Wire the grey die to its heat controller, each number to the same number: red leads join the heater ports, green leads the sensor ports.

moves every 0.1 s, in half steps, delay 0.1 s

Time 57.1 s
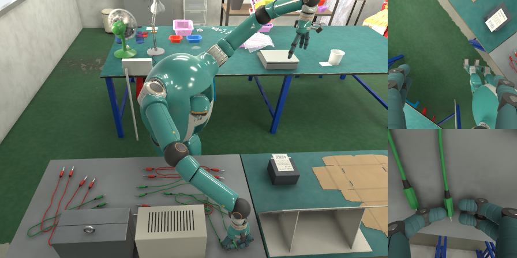C541 R543767371503599489595500532016t500483629i512516631m488516630e486681419 L626636548500600501434500425126t500575645i512426647m488426647e593613606

R494458500
R476458503
R458466504500498500500e443458475
R442470507500496500500
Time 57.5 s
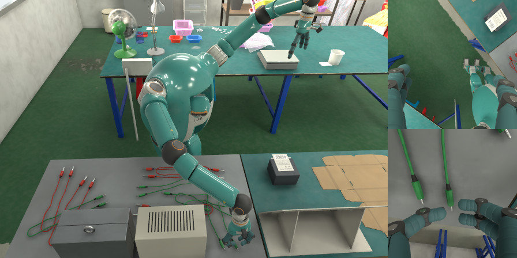C541 R543759372504599488595500532016t500483629i512516631m488516630e481676416 L626636549500600501434500425126t500575645i512426647m488426647e593613606

R436468507502496500500
R450476506
R470488505
R488496501
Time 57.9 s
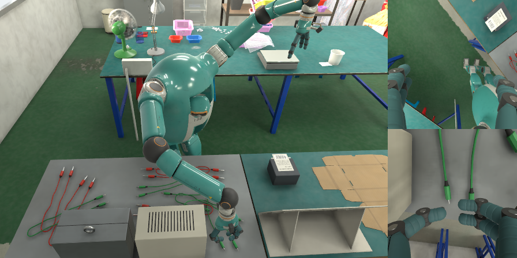C541 R530753373504599489594500534016t500483629i512516631m488516630e467668412 L625636549500600501434500425126t500575645i512426647m488426647e593613606

R498498500500500500500
hold
hold
R500510502500498500500
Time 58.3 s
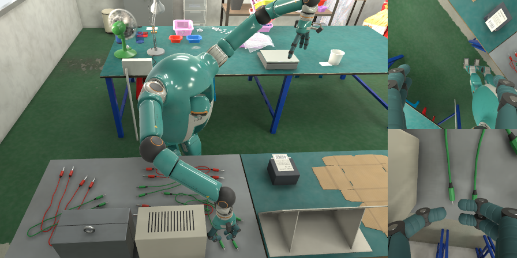C541 R529752374504599489594500534016t500483629i512516631m488516630e465668412 L626636548500600501434500425126t500575645i512426647m488426647e593613606

R498524506
R496540510500496500500
R495550512500496500500
R498546508
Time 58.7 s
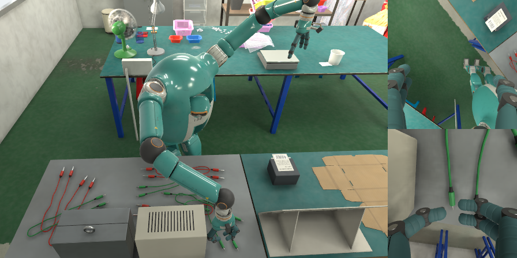C541 R529756374504599489594500535016t500483629i512516631m488516630e465670412 L626636548500600501434500425126t500575645i512426647m488426647e593613606

R500534502
R500526500
R500522500
R500516500
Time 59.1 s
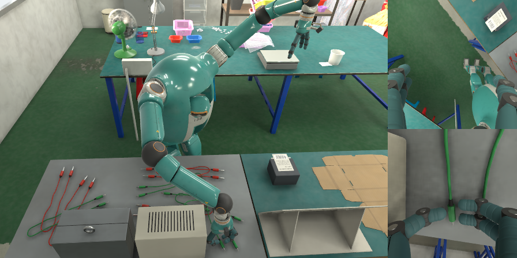C541 R528765376504599489593500537016t500483629i512516631m488516630e466675413 L626636548500600501434500425126t500575645i512426647m488426647e593613606

R500510500
hold
hold
hold
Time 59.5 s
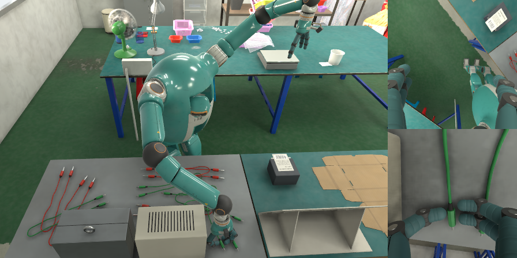C541 R528767376505599489593500537016t500483629i512515630m488516630e467676413 L626636549500600501434500425126t500575645i512426647m488426647e593613606

Rt500505500i500497501m500496500
Ri500496501
Rt500505500m500495500
R498504500t500504500i500496501m500495500
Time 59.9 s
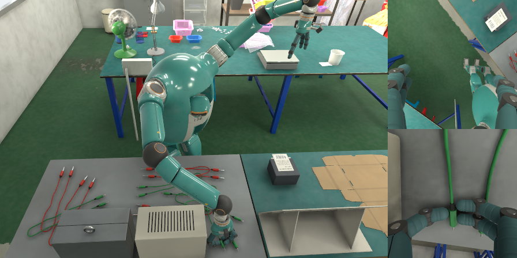C541 R529767376505599489593500537009t500487629i512513629m488513630e467676413 L626636549500600501434500425126t500575645i512426647m488426647e593613606

Rt500498500m500501500
Ri500499501m500501500
Rt500508494i500494497m500492495
Rt500519488i500488493m500484491
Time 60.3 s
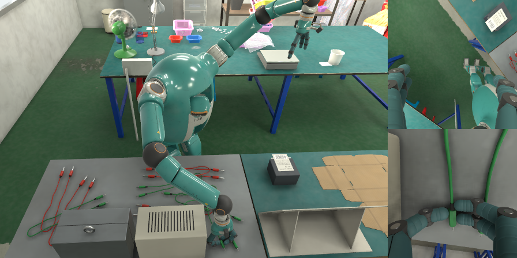C541 R529767376505599489593500537008t500486629i512511630m488513631e467676413 L626636549500600501434500425126t500575645i512426647m488426647e593613606

Rt500524482i500482488m500479486
R498496500i500482489
R498484500t500522482i500482489m500479487e498484498
R500466500i500482489e494472498
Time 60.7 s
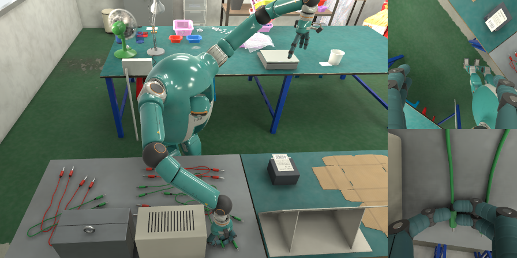C541 R528767376504599489593500537003t500490628i512509628m488511629e467676413 L626636548500600501434500425126t500575645i512426647m488426647e593613606

R500454500m500478487
R498460500t500523481i500481488m500478486
R500476500
R500490500
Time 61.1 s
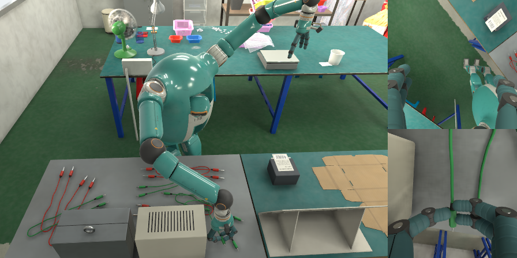C541 R528759376504599489593500537002t500490629i512509629m488510630e465670412 L625636549500600501434500425126t500575645i512426647m488426647e593613606

hold
hold
hold
R500480500
R500460500
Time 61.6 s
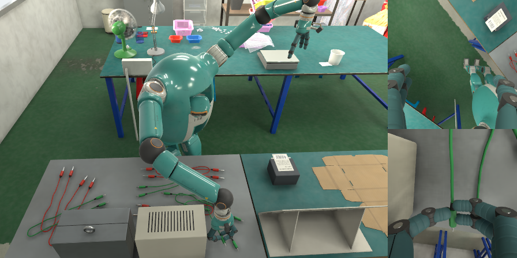C541 R528758376504599489593500537002t500490629i512509629m488510630e464670412 L626636548500600501434500425126t500575645i512426647m488426647e593613606

R502450506
R501454520
R508470548500502500500
R515490577502504500500
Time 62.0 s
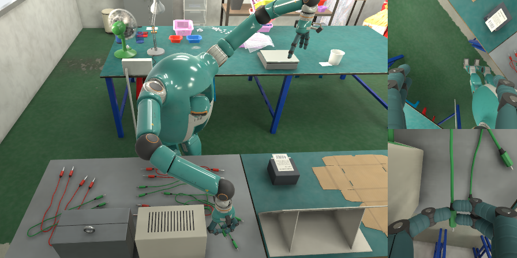C541 R529747379505599489593500536002t500490629i512509629m488510630e462665412 L626636548500600501434500425126t500575645i512426647m488426647e593613606

R518500601502506502500e502484500
R515500609502506502500e506482500
R492502598502508502500
R463502572502510500500
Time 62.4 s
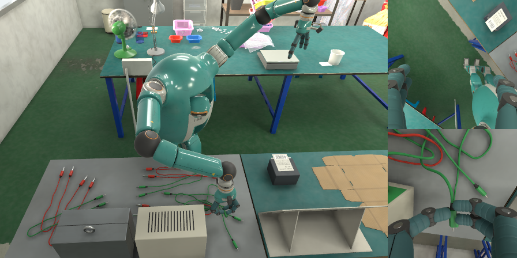C541 R532747398504599489594500533002t500490629i512509629m488510630e461661412 L626636548500600501434501425126t500575645i512426647m488426647e593613606

R426502541502512500500
R397502516504514500500
R384502503504514500500
R380502501504514500500
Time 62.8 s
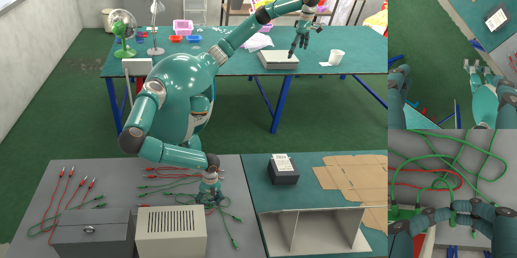C541 R514747408503599490597500523002t500490629i512509629m488510630e448658412 L626636548500600501434500425126t500575645i512426647m488426647e593613606

R380502501502514502500
R382502501502514502500
R394508497502512500500
R412516494502510500500
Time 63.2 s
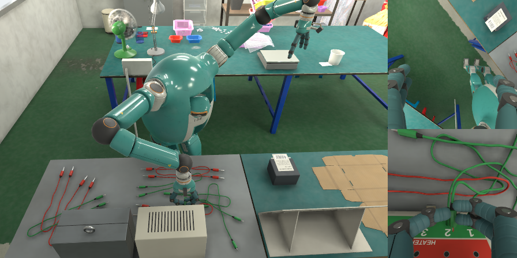C541 R488747409501600491599500513002t500490629i512509629m488510630e426653418 L626636548500600501434500425126t500575645i512426647m488426647e593613606

R444534490502506502500
R477546487502504502500
R495540488
R498526492
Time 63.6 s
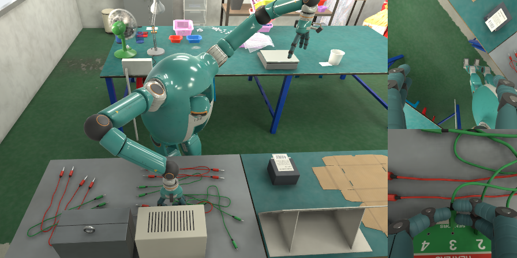C541 R478755407500600493600500508002t500490629i512509629m488510630e419652422 L626636548500600501434500425126t500575645i512426647m488426647e593613606

R500512496
hold
hold
hold
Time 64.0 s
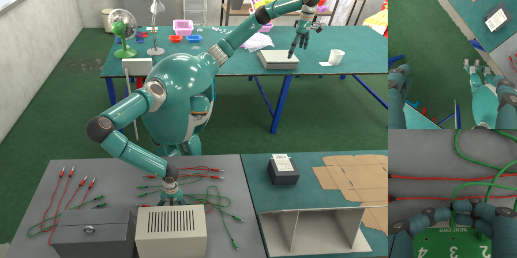C541 R478757406500600493600500508002t500490629i512509629m488510630e420653421 L626636549500600501434500425126t500575645i512426647m488426647e593613606

R500500494
R501500488
R501500482
R501498478
R501498478
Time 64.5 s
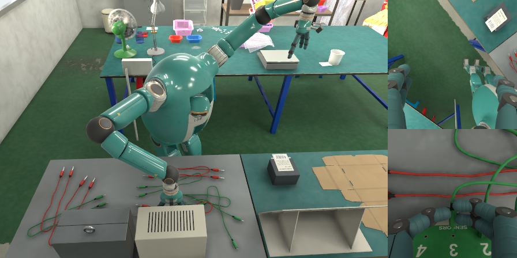C541 R478757404500600493600500508002t500490629i512509629m488510630e420654421 L626636549500600501434500425126t500575645i512426647m488426647e593613606

R501500480e504492498
R501500480
R503498476
R501500474
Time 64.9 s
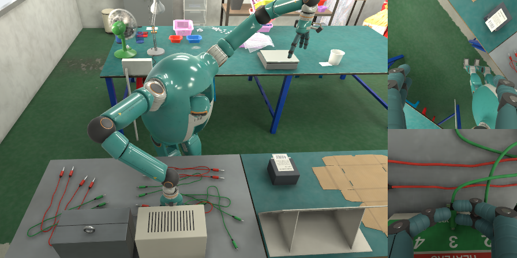C541 R478757400500600493600500509002t500490629i512509629m488510630e422653420 L626636549500600501434500425126t500575645i512426647m488426647e593613606

R501498468498500498500
R501498472
R503496472
hold
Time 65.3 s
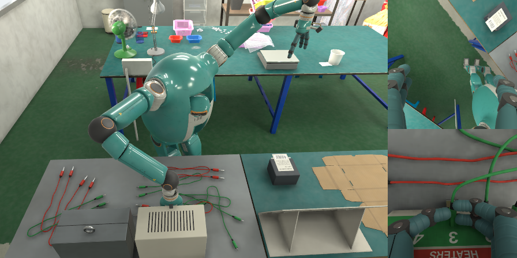C541 R478757398501600494600500509002t500490629i512509629m488510630e422653420 L625636549500600501434500425126t500575645i512426647m488426647e593613606

hold
R501496482
R500498490
R502498496
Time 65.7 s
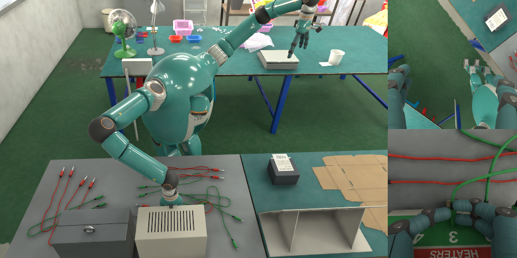C541 R478757398501600493600500509002t500490629i512509629m488510631e422653420 L625636549500600501434500425126t500575645i512426647m488426647e593613606

R502500502t500524480i500480487m500477485
R502500502
hold
hold
Rt500522481i500482488m500479486
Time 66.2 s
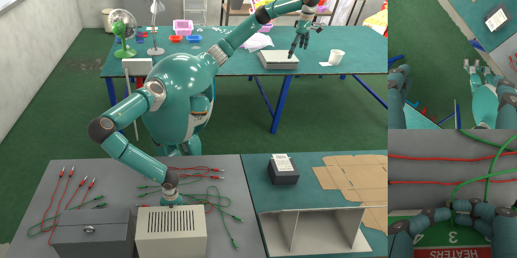C541 R478757398501600493600500508002t500490629i512508630m488510631e422653420 L626636548500600501434500425126t500575645i512426647m488426647e593613606

R500498500t500512491i500492495m500489493
R500496500t500499498i500503499m500501498
R500492498t500494501i500507501m500506500
R500478500t500493500i500508501m500506499
R500464504t500494501
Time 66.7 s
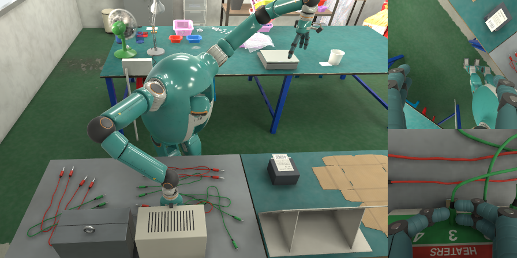C541 R479755398501600493600500508009t500486629i512512630m488513630e421653420 L626636548500600501434500425126t500575645i512426647m488426647e593613606

R499452520t500498500i500503501m500502500
R496446536
R496440544i500499500
R496436548i500499500
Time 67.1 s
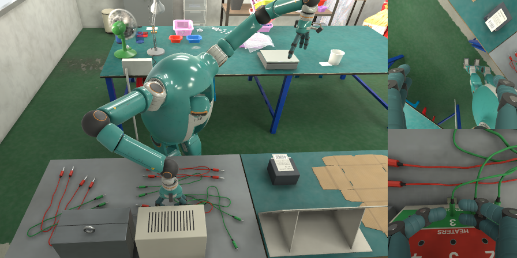C541 R478746402501600492600500508016t500483629i512517631m488516630e417649424 L626636548500600501434500425126t500575645i512426647m488426647e593613606

R496424554
R496420556
R496438544
R499464526
